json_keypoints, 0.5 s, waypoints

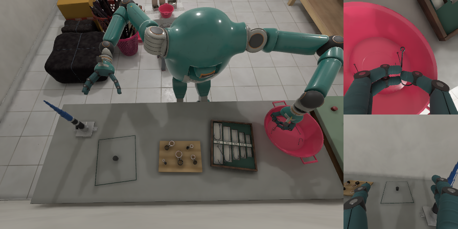R 266 -501 985, 99 -6 -14, -4 -99 12, 126, tips 0 -75 146, 12 74 147, -12 74 147. L 448 367 802, 5 2 -100, -78 -63 -5, 0, tips 0 8 129, 12 -6 130, -12 -6 130. Base. Camera 700 -221 1567, -43 4 -90, 10 99 -1
{"right": {"points": [147.2, -493.9, 1002.5, 268.9, -428.6, 976.9, 262.5, -573.6, 993.9], "thumb": [0.0, -74.9, 145.6], "index": [11.5, 73.7, 146.7], "middle": [-11.5, 73.7, 146.7]}, "left": {"points": [442.5, 363.6, 922.3, 440.5, 360.3, 801.9, 456.0, 372.8, 803.0], "thumb": [0.0, 7.8, 128.9], "index": [11.5, -6.1, 130.0], "middle": [-11.5, -6.0, 130.0]}, "base": [0.0, 0.0, 0.000]}

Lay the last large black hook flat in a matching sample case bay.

{"right": {"points": [147.2, -493.9, 1002.4, 268.9, -428.6, 976.8, 262.6, -573.6, 993.8], "index": [11.5, 73.6, 146.8], "middle": [-11.5, 73.6, 146.8]}, "left": {"points": [430.6, 268.4, 942.4, 444.4, 270.3, 822.8, 463.6, 266.1, 826.6], "thumb": [0.0, 6.4, 128.1], "index": [11.5, -4.4, 128.7], "middle": [-11.5, -4.2, 129.1]}}
